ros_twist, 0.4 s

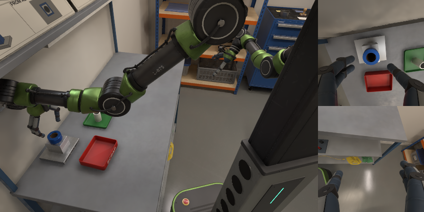R 652 -160 125, 42 44 -79, 89 -38 26, 126, tips 0 -75 146, 12 74 147, -12 74 147. L 281 775 165, 0 0 -100, 78 -63 0, 74, tips 0 46 145, 12 -45 147, -12 -45 147. Base. Camera -391 482 796, 73 -19 -66, -24 -97 2

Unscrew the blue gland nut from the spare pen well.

right_twist: {linear: {x: 0.000, y: 0.000, z: 0.000}, angular: {x: 0.00, y: 0.00, z: 0.00}}
right_gripper: {position: 0.126}
right_thumb: {thumb_x: 0.000, thumb_y: 0.000, thumb_z: 0.000}
right_index: {index_x: 0.000, index_y: 0.000, index_z: 0.000}
right_middle: {middle_x: 0.000, middle_y: 0.000, middle_z: 0.000}
left_twist: {linear: {x: -0.002, y: -0.002, z: -0.073}, angular: {x: -0.01, y: 0.00, z: -0.34}}
left_gripper: {position: 0.059}
left_thumb: {thumb_x: 0.000, thumb_y: -0.012, thumb_z: 0.000}
left_index: {index_x: 0.000, index_y: 0.009, index_z: 0.000}
left_middle: {middle_x: 0.000, middle_y: 0.009, middle_z: 0.000}
cmd_vel: {linear: {x: 0.000, y: 0.000}, angular: {z: 0.000}}
